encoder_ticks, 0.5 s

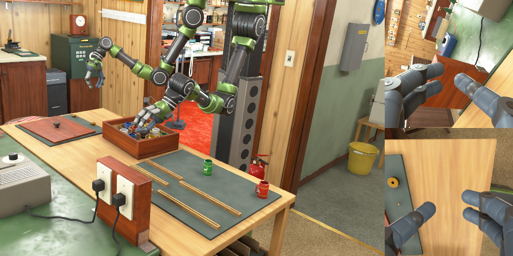R joints 30 19 104 27 -93 143, 555 -433 168, 0 0 -100, -96 -27 0, 30, tips 0 -24 146, 12 23 147, -12 23 147. L joints 19 19 100 12 -84 11, 726 413 237, 92 28 -28, -17 -36 -92, 12, tips 0 15 145, 12 -14 146, -12 -14 146. Torso joints 693. Base. Camera 1301 1477 675, -57 -75 -34, -81 58 9
2387,2267,3237,2360,994,3679,30,0,-24,146,12,23,147,-12,23,147,2263,2265,3185,2183,1089,2169,12,0,15,145,12,-14,146,-12,-14,146,693,0,0,2048

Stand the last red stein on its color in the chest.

2387,2267,3236,2359,994,3679,30,0,-24,146,12,23,147,-12,23,147,2412,2259,3185,2076,1116,1496,12,0,15,145,12,-14,146,-12,-14,146,693,0,0,2048
